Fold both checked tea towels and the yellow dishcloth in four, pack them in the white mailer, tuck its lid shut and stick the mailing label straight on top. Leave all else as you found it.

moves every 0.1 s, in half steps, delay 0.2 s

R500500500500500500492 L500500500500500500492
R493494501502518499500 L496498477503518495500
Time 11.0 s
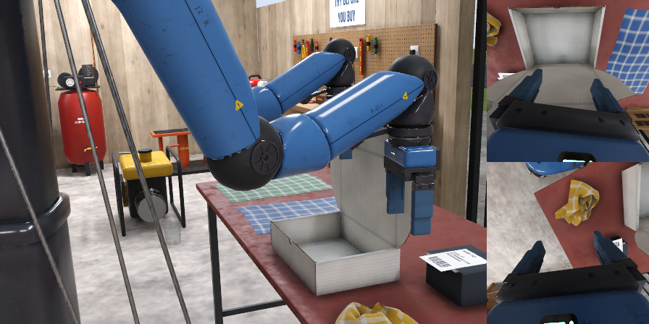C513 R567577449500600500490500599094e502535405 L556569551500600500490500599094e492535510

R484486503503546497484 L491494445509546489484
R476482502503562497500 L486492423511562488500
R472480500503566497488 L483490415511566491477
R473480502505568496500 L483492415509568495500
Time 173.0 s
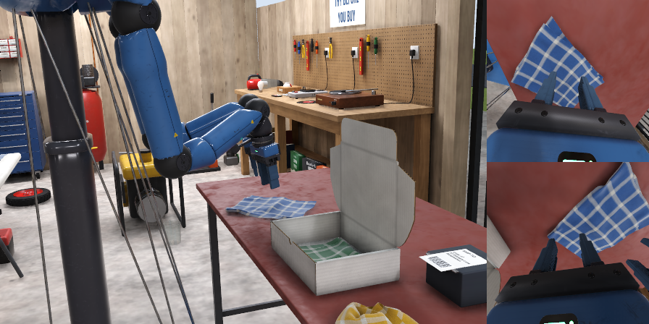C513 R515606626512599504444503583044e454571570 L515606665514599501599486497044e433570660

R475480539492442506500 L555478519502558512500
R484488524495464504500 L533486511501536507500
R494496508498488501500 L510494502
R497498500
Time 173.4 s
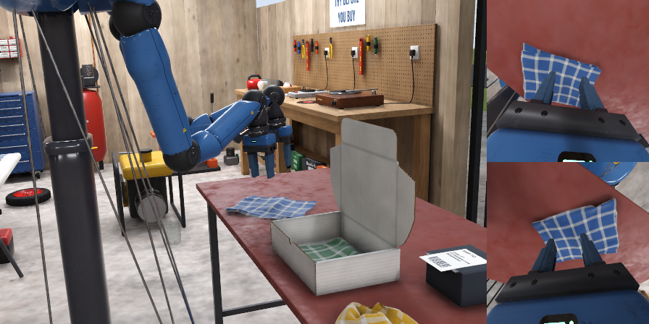C513 R510602634507600500415506553047e457569576 L527602669505600498590494457047e447565662

L499498498
hold
hold
hold
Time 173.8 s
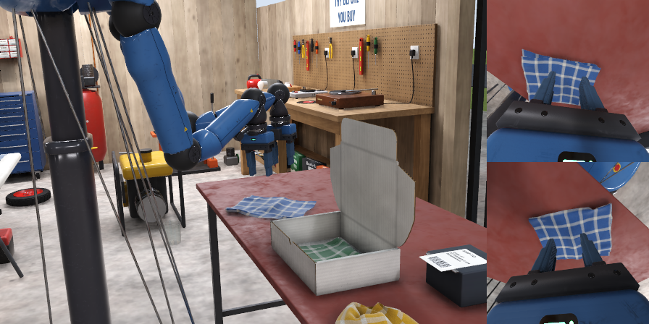C513 R509602635506600500413506548047e457569576 L528602669504600498588495452047e449564663

L500500503
L498500501
hold
hold
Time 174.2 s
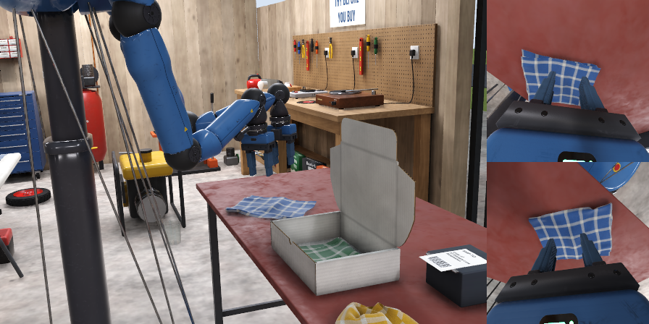C513 R509602635506600500413506548047e457569576 L528602670504600498588495452047e449564663

hold
R494542492504500502500 L496542495494502505503
R486584483507500502500 L489584491489502512507
R485598479508500504500 L488596489490500513500
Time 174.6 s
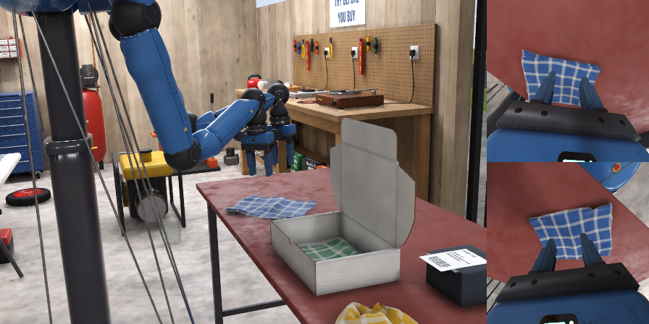C513 R509605634506600501413504548047e456570575 L528606669503600496587496452047e449564663

R485592482510500502500 L491590489491500511500
R488584486 L492582494492500506500
R494572492503498500500 L496570498495500504500
R497552497 L497550500
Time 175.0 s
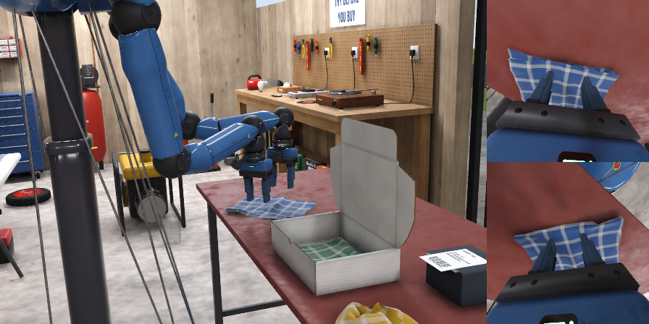C513 R506624631504600506413500549047e451572568 L526624667494599489588500452054e450564663

R499534498 L500534500
R500516500 L500518500
hold
hold
